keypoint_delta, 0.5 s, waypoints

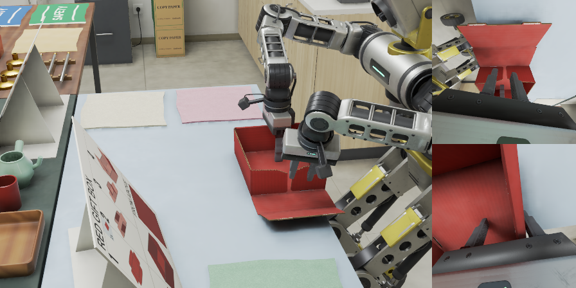R 152 725 1307, 0 100 -1, -16 1 99, 69. L 182 638 1045, -7 90 42, -99 -11 7, 28. Base. Camera 739, 0 48 88, 100 1 0

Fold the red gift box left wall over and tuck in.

R500510498502501501500498510 L505506472507494516493502496 B500500500
